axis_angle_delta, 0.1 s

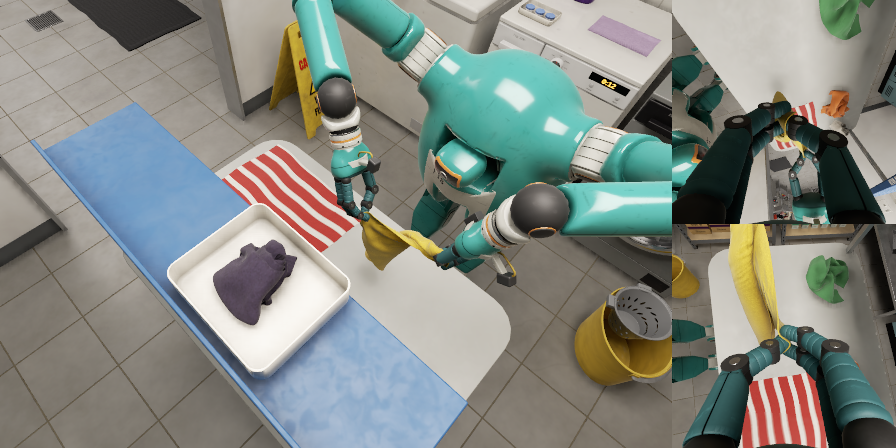R 439 -57 1101, 17 52 -84, 99 -11 13, 0, tips 0 -2 145, 12 4 146, -12 4 147. L 429 132 1132, 8 -34 -94, 94 -30 18, 0, tips 0 1 144, 12 0 146, -12 -1 146. Base. Camera 845 238 1809, -41 -37 -83, -70 72 2

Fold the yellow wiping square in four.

right position: -0.5 -0.3 0.3; rotation: -0.98 -0.04 0.18 2.5; thumb: 0.0 2.9 -2.1; index: 0.0 -2.3 -1.5; middle: 0.0 -2.6 -1.7
left position: -0.3 0.4 -0.6; rotation: -0.16 0.22 0.96 5.4; thumb: 0.0 -2.8 -2.0; index: 0.0 2.5 -1.5; middle: 0.0 2.4 -1.5
base: 0.0 0.0 0.0
